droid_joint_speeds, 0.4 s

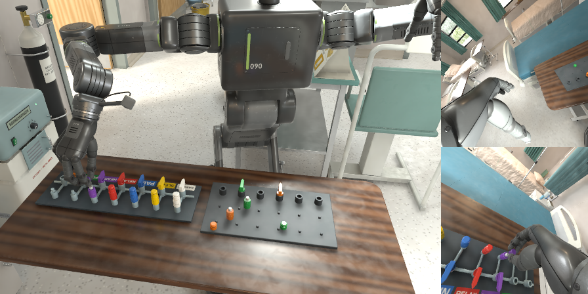R joints 123 95 -121 117 -122 67 -126, 405 -488 955, 0 1 -100, 90 -44 0, 5, tips 15 39 124, 24 58 126, 6 60 125, -10 42 56, -22 42 51. L joints 121 65 -65 121 95 -106 56, 352 267 1226, 0 0 -100, -100 0 0, 96, tips 15 12 123, 21 -106 124, 4 -106 125, -13 -107 122, -28 -104 102. Torso joints 285. Base. Camera 1052 -239 1476, -82 8 -57, 9 100 0

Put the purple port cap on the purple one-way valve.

[-0.01, 0.00, -0.01, 0.01, -0.03, -0.01, 0.01, 1.00, 0.000, 0.000, 0.000, 0.000, -0.003, -0.003, 0.000, 0.000, 0.000, -0.002, 0.002, 0.001, 0.000, 0.000, 0.000, 0.00, 0.00, 0.00, 0.00, 0.00, 0.00, 0.00, 0.00, 0.000, 0.000, 0.000, 0.000, 0.000, 0.000, 0.000, 0.000, 0.000, 0.000, 0.000, 0.000, 0.000, 0.000, 0.000, 0.000, 0.000, 0.000, 0.000]
